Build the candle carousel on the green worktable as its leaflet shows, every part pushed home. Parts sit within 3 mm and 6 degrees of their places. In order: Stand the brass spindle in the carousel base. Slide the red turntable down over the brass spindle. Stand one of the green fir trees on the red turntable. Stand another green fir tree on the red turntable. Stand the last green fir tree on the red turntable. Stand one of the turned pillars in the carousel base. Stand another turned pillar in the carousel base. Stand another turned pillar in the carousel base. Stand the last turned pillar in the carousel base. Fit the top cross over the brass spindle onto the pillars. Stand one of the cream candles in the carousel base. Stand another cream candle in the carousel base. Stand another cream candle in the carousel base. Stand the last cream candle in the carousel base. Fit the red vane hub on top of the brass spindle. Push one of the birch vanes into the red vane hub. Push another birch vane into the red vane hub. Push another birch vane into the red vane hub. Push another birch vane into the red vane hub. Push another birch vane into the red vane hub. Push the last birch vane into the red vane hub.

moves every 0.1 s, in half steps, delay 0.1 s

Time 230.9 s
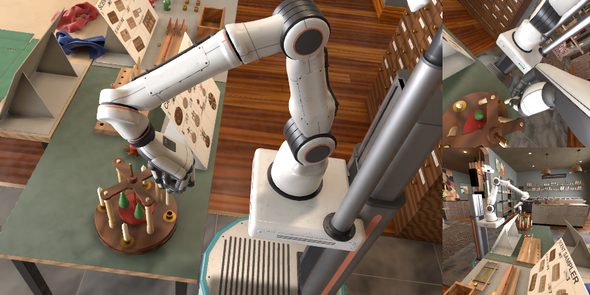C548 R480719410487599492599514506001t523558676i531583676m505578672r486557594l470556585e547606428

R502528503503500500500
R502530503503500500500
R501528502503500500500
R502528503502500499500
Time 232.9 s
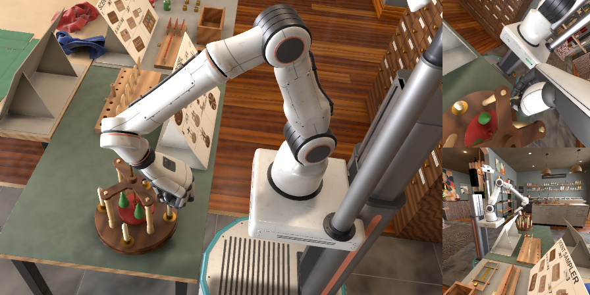C548 R481735410488599496599512507001t523558676i531583676m505578672r486557594l470556585e538610426

R501512502
R502506503
hold
R503500500
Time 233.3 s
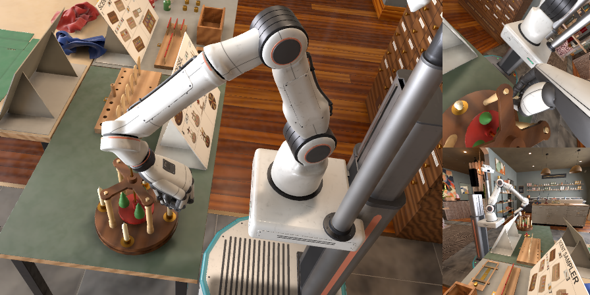C548 R481737410489599496599512507001t523558676i531583676m505578671r486557594l470556585e537610425

hold
Rt500507498i500497499m501497500
Rt500502500i500499500m500499500
R501498502t500499500i500501500m500501500
Rt500499500i500502500
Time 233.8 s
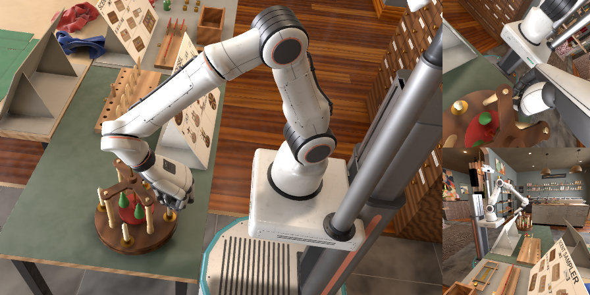C548 R481737410489599496599512507002t523557676i531583676m505578672r486557594l470556585e537610425

Rt500498500i500502500m500502500
R501498502t500498500i500502500m500503500
R501494502t499492500i500507501m500508502
R501476502t499487500i501511501m501514504
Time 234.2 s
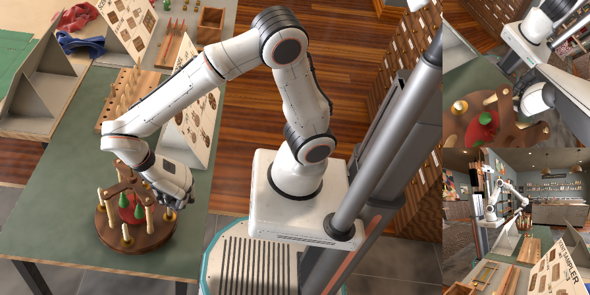C548 R481737410489599496599512507008t523554676i531586676m505581672r486557594l470556585e537610425

R501454502t499488500i502509501m502512504
R505430504t499492500i502503501m503507503
R509414509502500499500i501499501
R521406522499498496500i500497500m502499501
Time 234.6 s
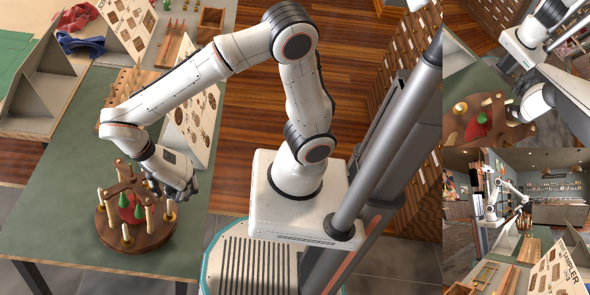C548 R481726411488599496599512507032t521541676i533595678m508594677r486557594l470556585e542608427

R530412538498498494500i500498500
R516428560501496494500
R493450573504492495500
R459484576505488497500
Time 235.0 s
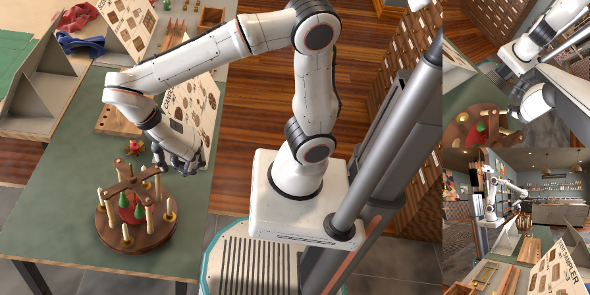C548 R485708420491599494599510510031t521540676i533593678m509593677r486557594l470556585e553604431

R432516570509486499500
R420538564512484499500
R423546560511482502500
R427550562511482502500
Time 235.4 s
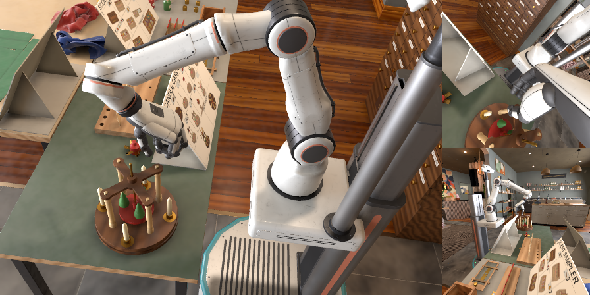C548 R471712435493600498597508521031t521540676i533593678m509593677r486557594l470556585e542608432

R430552564511480502500
R433556568510478500500
R440556570509474499500
R447554577508470497500
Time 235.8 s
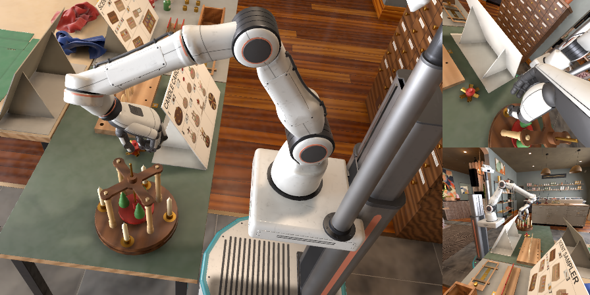C548 R457722447494600503594505534031t521540676i533593678m509593677r486557594l470556585e526616433

R454550584505468497500
R465542589500466497500
R474536590498464497500
R483536583496464498500
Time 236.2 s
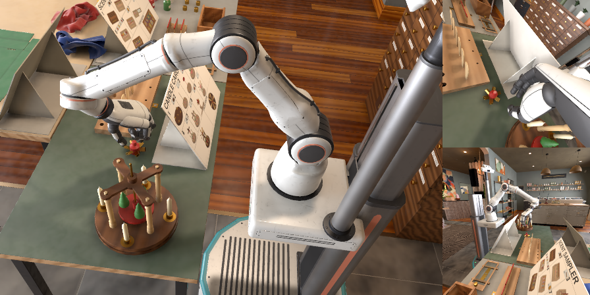C548 R447733464498600503583500555031t521540676i533593678m509593677r486557594l470556585e516624437

R492540572496468498500
R499544547499480498500
R501544522500492500500
R502528506
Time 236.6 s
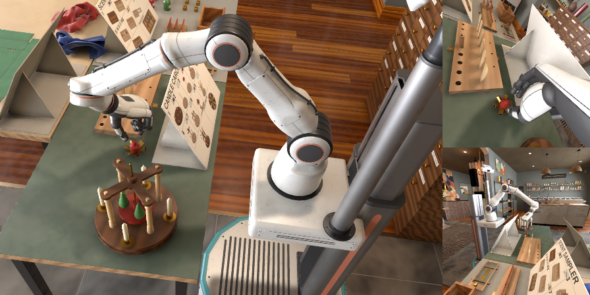C548 R444742479501600499569500572031t521540676i533593678m509593677r486557594l470556585e514626442

hold
hold
hold
R502500499
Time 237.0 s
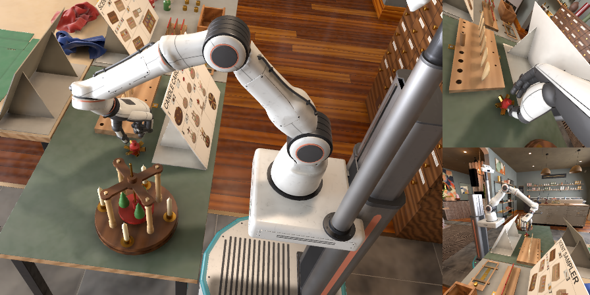C548 R444745480500600500569500572031t521540676i533593678m509593677r486557594l470556585e512627442

hold
R503500500
hold
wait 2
R501514502503498500500
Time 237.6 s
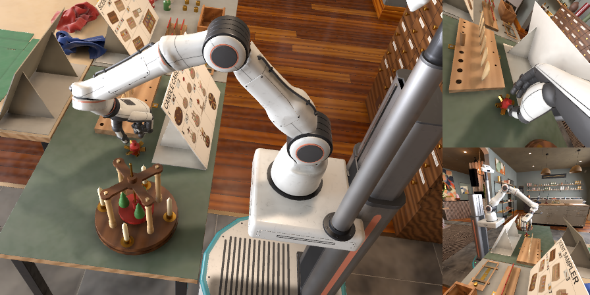C548 R445745479500600500569500572031t521540676i533593678m509593677r486557594l470556585e512627442

R501532504
R502540503502498499500
R501534504
R502520503
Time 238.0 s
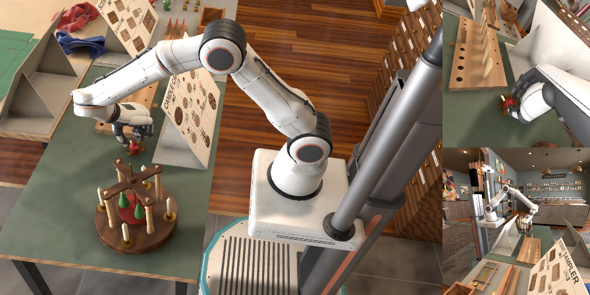C548 R444750480500600501568499573031t521540676i533593678m509593677r486557594l470556585e510630442

hold
hold
hold
hold
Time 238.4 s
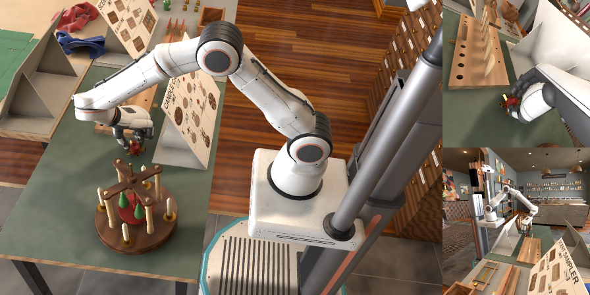C548 R444754481501600501568499573031t521540676i533593678m509593677r486557594l470556585e509631442

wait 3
Rt500504501i498497500m498496499
Rt500506501i498494499m498494498
Rt500507500m499494498
Rt501509499i499494499m499494498
Rt501509499i499494499m499495498
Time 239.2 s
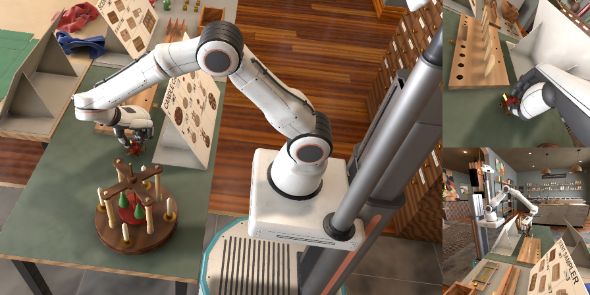C548 R444754481500600501568499573019t521547677i531587677m507587675r486557594l470556585e509631442

Rt501509499i499494498m499495498
Rt502509498i499494498m499495498
Rt502511497i500494498m499495498
Rt501512497i500494498m500495498
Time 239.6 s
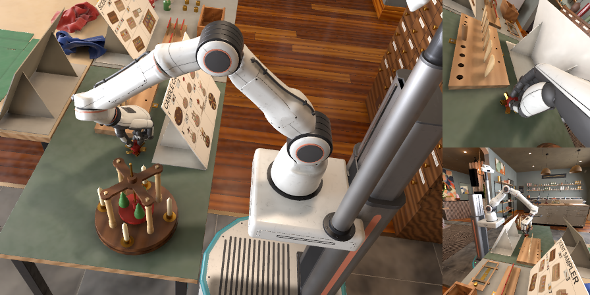C548 R444754481500600501568499573005t523555676i530581675m506582674r486557594l470556585e509631442

Rt500512497i500494498m500495498
Rt499512496m501495497
Ri499494498
R503494500
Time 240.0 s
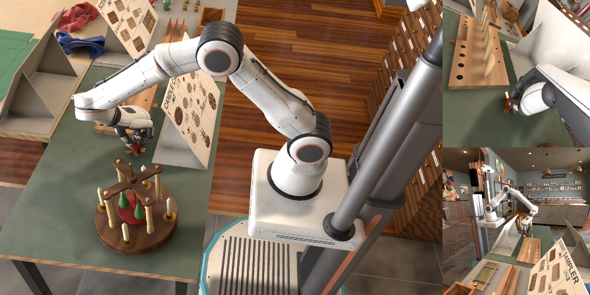C548 R444754481500600501568499573002t523557676i531580675m505582674r486557594l470556585e509631442

R502478499
R502456499
R499436491500496500500
R498426480500492500500
